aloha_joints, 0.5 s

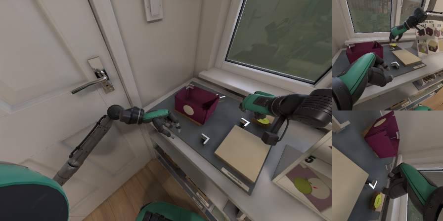R joints 83 66 -77 122 46 -55 4, 558 -194 105, 43 -32 -84, 61 79 1, 12, tips 15 28 124, 15 66 126, 7 43 74, -10 40 66, -21 39 59. L joints 8 36 -4 127 85 -65 0, 404 81 92, -22 -67 -71, -80 54 -26, 5, tips 15 -32 125, 15 -61 125, 6 -44 74, -10 -40 66, -22 -39 60. Torso joints 174. Base. Camera 177 25 457, 65 24 -72, 28 -96 -6
[0.144, 0.628, -0.063, 2.211, 1.484, -1.129, -0.008, 0.05, 0.015, -0.032, 0.125, 0.015, -0.061, 0.125, 0.006, -0.044, 0.074, -0.010, -0.040, 0.066, -0.022, -0.039, 0.060, 1.443, 1.146, -1.344, 2.134, 0.795, -0.952, 0.071, 0.12, 0.015, 0.028, 0.124, 0.015, 0.066, 0.126, 0.007, 0.043, 0.074, -0.010, 0.040, 0.066, -0.021, 0.039, 0.059, 0.174, 0.000, 0.000, 0.000]

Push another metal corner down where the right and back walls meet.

[0.144, 0.628, -0.064, 2.211, 1.483, -1.129, -0.008, 0.05, 0.016, -0.033, 0.125, 0.015, -0.061, 0.125, 0.006, -0.044, 0.074, -0.010, -0.040, 0.066, -0.021, -0.039, 0.059, 1.366, 1.173, -1.372, 2.144, 0.663, -0.907, 0.128, 0.12, 0.015, 0.027, 0.125, 0.016, 0.066, 0.126, 0.007, 0.044, 0.073, -0.010, 0.040, 0.066, -0.022, 0.039, 0.060, 0.174, 0.000, 0.000, 0.000]
